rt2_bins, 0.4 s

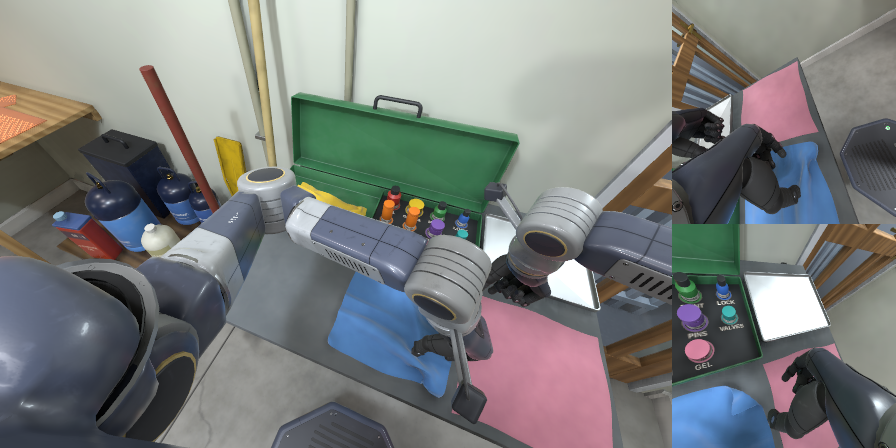R 436 -144 99, -21 31 -93, 59 -71 -38, 28, tips 15 17 124, 15 77 125, 6 43 74, -10 40 66, -22 39 60. L 284 -73 107, -5 28 -96, -31 91 29, 28, tips 15 -17 124, 15 -77 126, 7 -44 74, -10 -41 66, -22 -39 59. Base. Head 22 50. Camera 105 28 588, 59 24 -77, 38 -93 0

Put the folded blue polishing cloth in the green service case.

0 122 128 134 124 116 157 181 128 128 128 128 128 128 128 128 128 128 128 128 128 128 128 139 154 136 115 129 164 180 128 128 128 128 128 128 128 128 128 128 128 128 128 128 128 128 128 128 128 128
